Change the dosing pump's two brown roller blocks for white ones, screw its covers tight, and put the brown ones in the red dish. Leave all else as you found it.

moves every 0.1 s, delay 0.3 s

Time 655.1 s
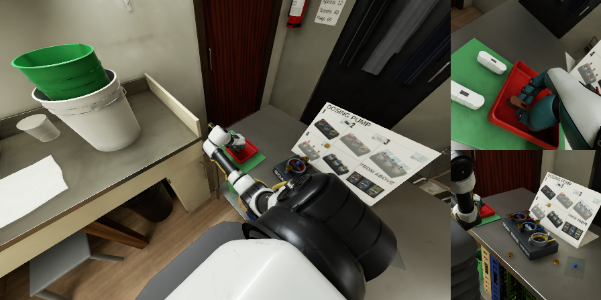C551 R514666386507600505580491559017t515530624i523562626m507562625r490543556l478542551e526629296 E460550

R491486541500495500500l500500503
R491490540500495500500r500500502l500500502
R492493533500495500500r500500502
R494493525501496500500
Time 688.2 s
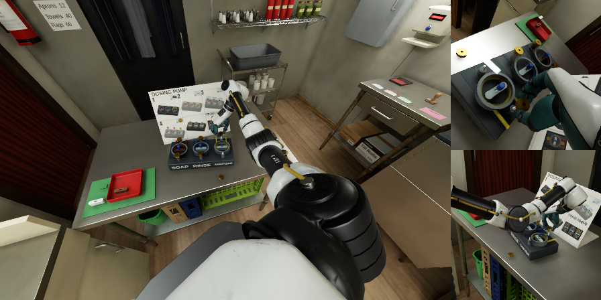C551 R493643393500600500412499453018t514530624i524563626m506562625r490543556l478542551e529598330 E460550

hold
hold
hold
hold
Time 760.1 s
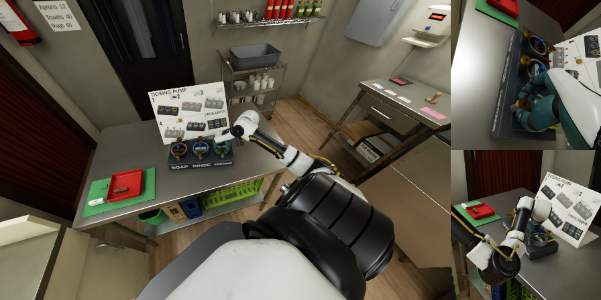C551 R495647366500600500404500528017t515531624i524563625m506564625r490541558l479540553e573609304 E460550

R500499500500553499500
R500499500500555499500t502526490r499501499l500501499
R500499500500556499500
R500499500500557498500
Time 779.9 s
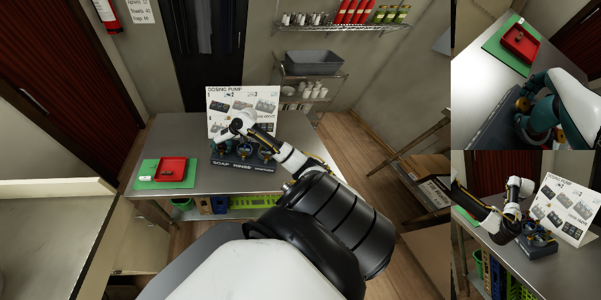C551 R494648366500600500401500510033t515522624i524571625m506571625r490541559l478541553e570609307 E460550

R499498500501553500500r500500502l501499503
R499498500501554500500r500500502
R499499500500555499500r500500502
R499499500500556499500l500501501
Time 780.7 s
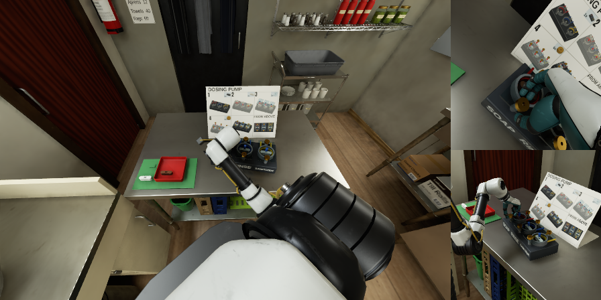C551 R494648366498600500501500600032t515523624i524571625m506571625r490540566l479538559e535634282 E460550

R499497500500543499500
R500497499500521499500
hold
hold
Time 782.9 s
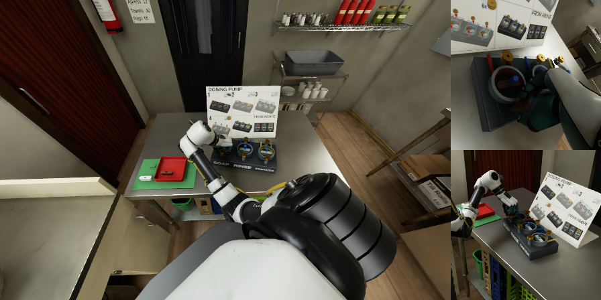C551 R495648366500600500575500566018t515529624i524563625m506563625r490540562l479539556e512631286 E460550

R500499499501443500500t501525491i498488496m500486494r500501498l500501498
R500498499500445501500
R499499499500446501500r499501499l500501499
R499499499500447500500r499501499l500501499
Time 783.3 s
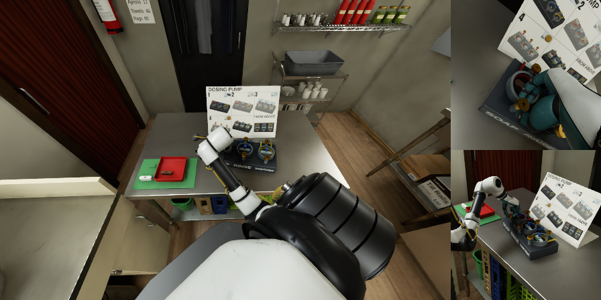C551 R495648367500600500504500600018t516529624i523563625m506562625r491540559l479540553e533635282 E460550

R499499498499449500500
R500499498499450500500
R500499499499450501500r500501499
R500499499499451500500
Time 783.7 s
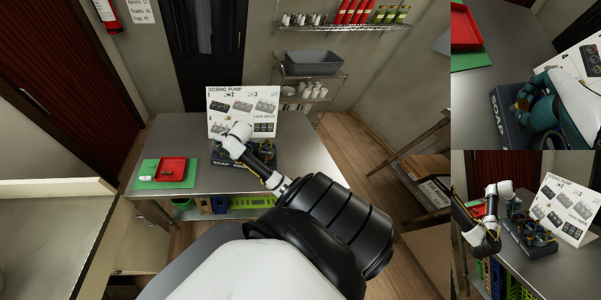C551 R494648366500600501433499574018t516530624i524563625m507563625r490541557l479541552e563622293 E460550

R500499499499451500500
R500499499499449500500
R500499499500446500500
R500499498500445500500
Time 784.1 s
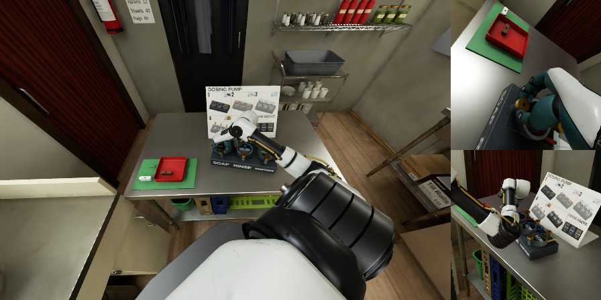C551 R494648366500600501401500513018t515530624i524562625m507563625r490542556l478541551e570610306 E460550

R500498498499462500500
R500498498499484500500
hold
hold
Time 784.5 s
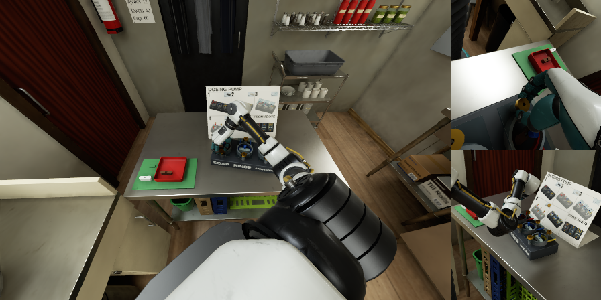C551 R494648366500600501419500442018t515530624i524562625m507563625r490542556l478541551e551612315 E460550

Rt501520493i499492497m499488495r500501500
R500498499500505499500t501508498i500497499m499495498
R500499499501524499500t500499500i500501500m500501500r500499500
R501499499501545500500t500497500i500503500m500503500r500499500
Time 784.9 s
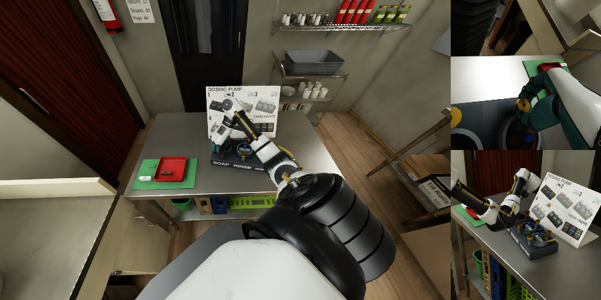C551 R494647366499600500428499431018t515529624i523562625m507563625r490542556l478541551e546612316 E460550

R501498498500554500500t500496500i499505500m501505500
R501498499500553501500t501495500i499507500m500507500r500499502l501498502
R499499500500551501500i500507500m500506499r500499506l500498505
R498499499501550501500t500498501i500503501m499503500l501498505
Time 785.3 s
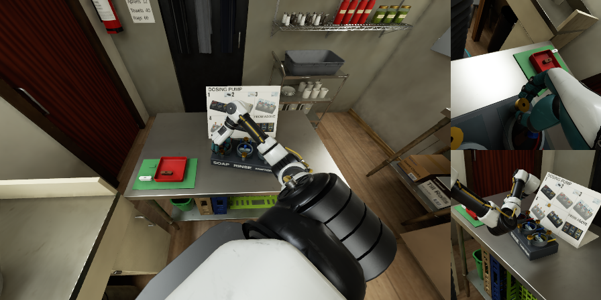C551 R494648366500600501410501457022t514527624i524564625m507565626r490542556l478541551e557612313 E460550

R497498499501550500500m499500500l500499503
R497498499501550500500t500501500r500500502l500500502
R498498500501551501500r500500502l500500502
R499498500501552500500r500500502
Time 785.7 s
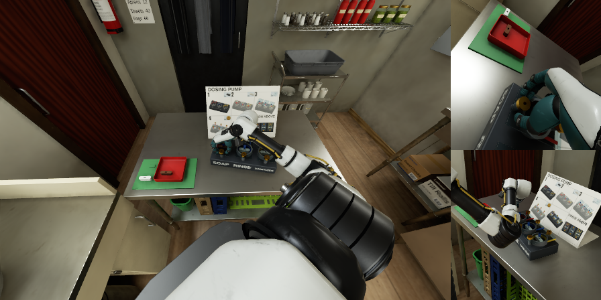C551 R494648366500600499404500528034t515523624i524571625m507572625r490540561l479539555e572610304 E460550

R499497500501554500500r500500502l500500502
R498498500500556499500r500500502
R498499499500556499500
R498499499500557499500l501500501
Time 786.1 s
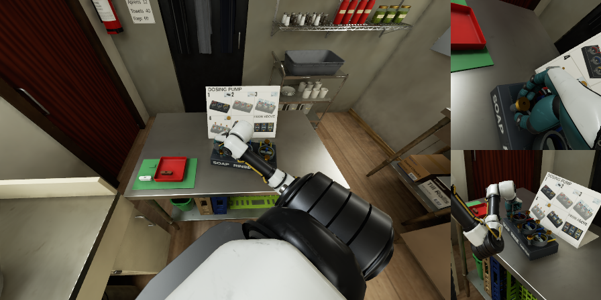C551 R494648366499600500445500584032t515524624i523570626m506571625r490541564l478539558e560625291 E460550

R499498499500558499500
R499498500500559499500
R499498500500558499500
R500497499500543498500
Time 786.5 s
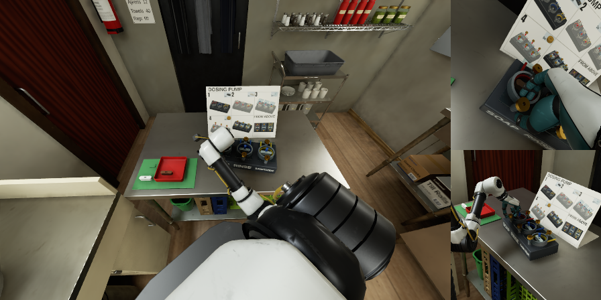C551 R495648366498600500521501598032t515524624i523570626m506571625r490540566l478539559e528635281 E460550

R500496499500520498500
hold
hold
hold
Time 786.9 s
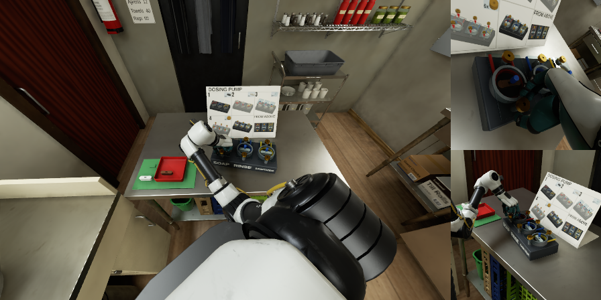C551 R495648366499600500582501557032t515524624i523570626m506571625r490541566l479539560e510630287 E460550

hold
Rt500508500i500494500m500492500
Rt500510500m500490500
Rt500504500i500494500m500495500
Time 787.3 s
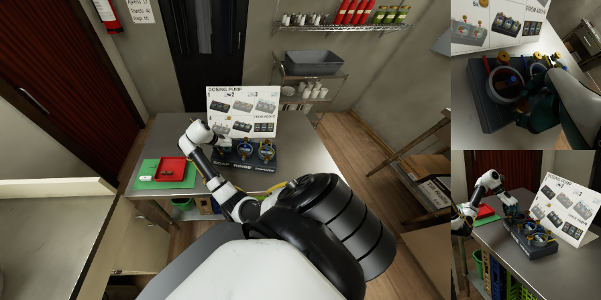C551 R495647366500600500585500553032t515524624i523570626m506571625r490541566l479539560e509630288 E460550

Ri500496500m500498500
R500499499t501511496i499494498m500494497r500500499l500500499
Rt502522492i499490496m500489495r500500497l500500497
R500499499500494500500t502524492i499490496
R500499499500473500500t501520494i499492497m500491496r500500497
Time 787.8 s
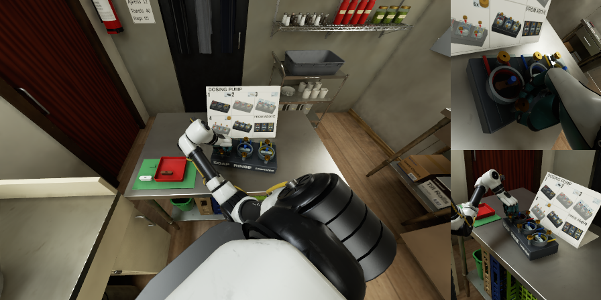C551 R495647366500600500585500553022t515528625i524564626m506565626r490541566l479539560e509630288 E460550

R500498499501452501500t501519494r500500497l501501497
R500498499501442501500t502520494
R500498499501442500500t502522492i498490497m499489495r500500497
R500498499501443500500t502525491i498488497m499488495r500500497l500500498
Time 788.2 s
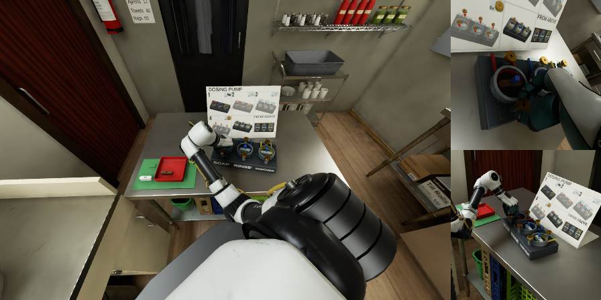C551 R495648366500600500569500572018t515530624i524563625m507563625r490540562l479539557e512631286 E460550

R499498500501443500500t501527490i498487496m499487495l500500498
R499498500501445500500r500501497l500500498
R499499499500447500500l500501498
R499499499499447500500
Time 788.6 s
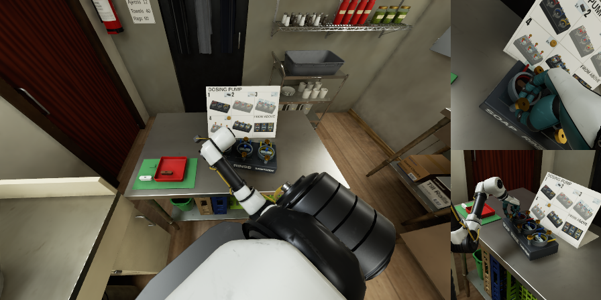C551 R495648366500600500494500600018t517530624i523563625m506563625r490540559l479540554e533635282 E460550

R499499499499448501500
R499499499499450501500r499501499l500501499
R500499499499451501500
R500499499499451500500
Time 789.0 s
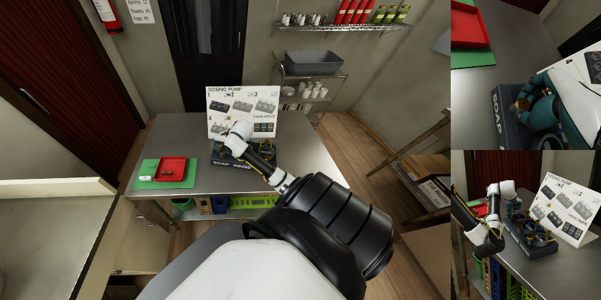C551 R494647366501600501421500561017t516530624i524563625m506563625r491541557l479541551e568617297 E460550

R499499499499450500500
R499499499499449500500
R500499499500446501500
R500499498500445501500
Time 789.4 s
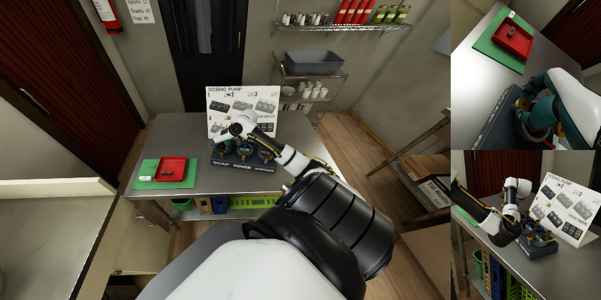C551 R494647366501600501400501504017t515531624i524563625m506563625r490542556l478542551e570610306 E460550

R499498498500462500500
R499498498500484499500
hold
hold
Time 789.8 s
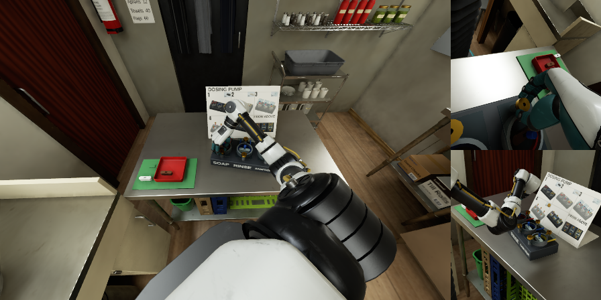C551 R494647366499600500424499436017t515530624i524563625m506563625r490542556l478542551e551612315 E460550

Rt501522492i499491497m500490495r500501500
R500499498500505500500t500508498i500496499m500496499
R500499498500524500500t500499500i500501500m500501500r500499500
R500499498500545499500t500497500i500503500m500503500r500499500
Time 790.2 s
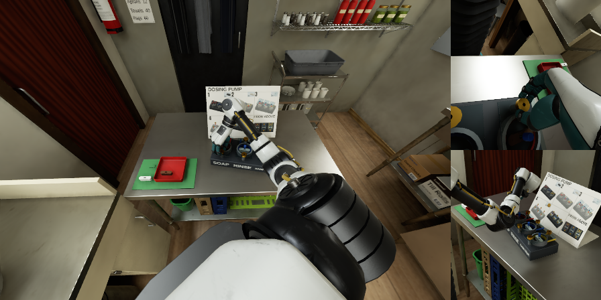C551 R494647366499600500428500431017t515530624i524562625m506563625r490542556l478542551e545612316 E460550

R501499498500555500500t501496500i499506500m500505500
R501498499500554501500t501494500i499508500m500507500r500498502l500500503
R499498500501552501500t500496500i500506500r500499506l500499503
R498498500501551501500i500502500m500502500r500499505l501498506
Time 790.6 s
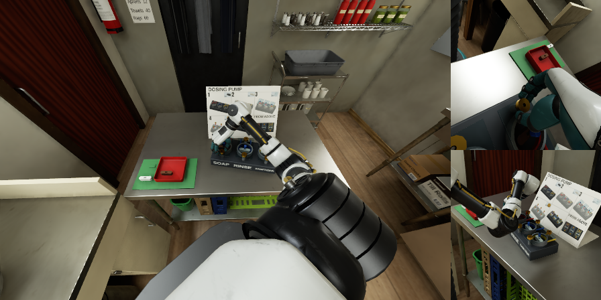C551 R494648366501600500406501465023t515527624i524564625m506565625r490542556l478542551e556612313 E460550

R497498499501550501500l500499503
R497497499501551501500r500501504l501498503
R497497499501551500500l501499503
R498497499501553500500t500501500r500501503l501499503
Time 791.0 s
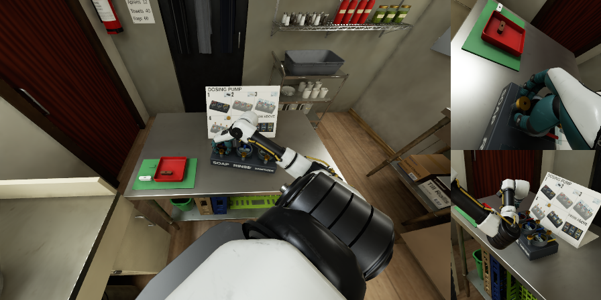C551 R494648366500600499407500536033t515523624i524571625m506571625r490540561l479540555e572610304 E460550

R498497500501554500500r500500502
R499497500501555500500l500500501
R499498500501556499500r500499501l500500501
R499498500501557499500
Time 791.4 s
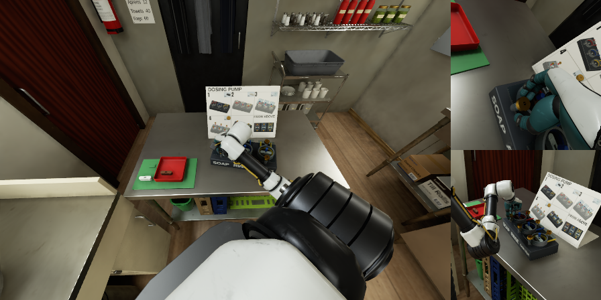C551 R494648366499600499454500589032t515523624i523570625m506570625r490541565l479539558e559626291 E460550

R499497500501559499500
R500496500501560499500
R500496500501559499500
R500497500501543499500
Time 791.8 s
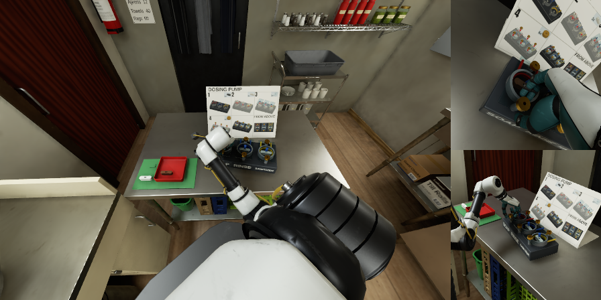C551 R494648366499600499531501595032t515524624i523570625m506570625r490540566l479539560e528635282 E460550

R500497500501520499500
R501497500501505499500
hold
Rt500502500i500499500m500498500
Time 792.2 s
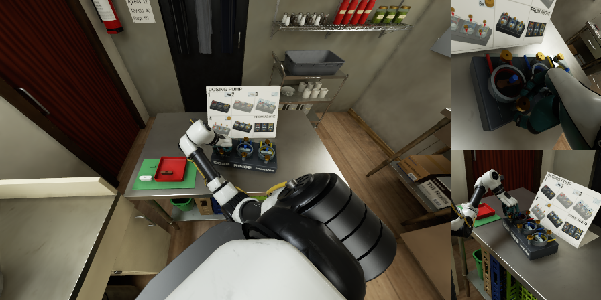C551 R495648366499600499584501554032t515524624i523570625m506570625r490540566l479539560e510630287 E460550

Rt500510500i500490500m500495500
Rt500507500
Rt500504500i500495500m500495500
Rt500499500i500501500m500495500
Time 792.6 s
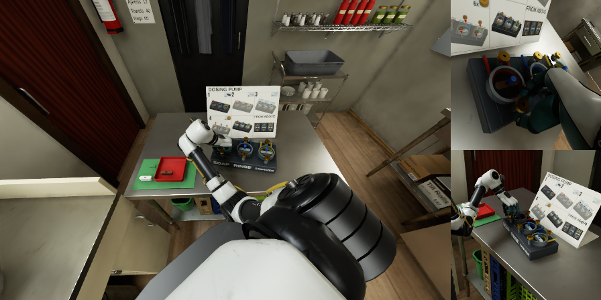C551 R494647366500600500585500553030t515525624i523570625m506569625r490540566l479539560e509630288 E460550

Rt500501500i500498500m500497500
Rt501513497i499492498m500496498r500500499l500500499
Rt502521493i498488497m500493496r500500497l501500497
Rt502522493m500492496
R500499499500484500500i498489497m500491497r500500497
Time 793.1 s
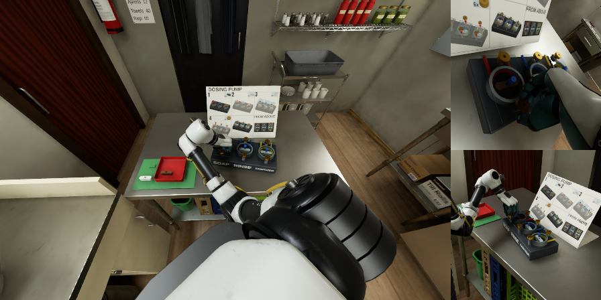C551 R495647366500600500585500553021t515528625i524564626m506564626r490540566l479539560e509630288 E460550

R500499499500461500500r500500497l501500497
R501498499501446500500t502521493i499488496m500491496
R501499499501441500500t502524491i498487495m499489495r500500497
R500499499501441500500t502527490i498486495m499488495r500500497l500500498
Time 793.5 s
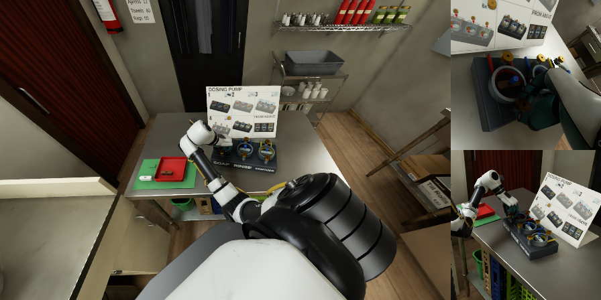C551 R495647366500600500576500565018t515530624i523563626m506564625r490540563l479539557e511631287 E460550

R500498499501443500500t502529489i497485495
R500498499501444500500r500501497l500501498
R499499499500445500500
R499499499500446500500l500501499
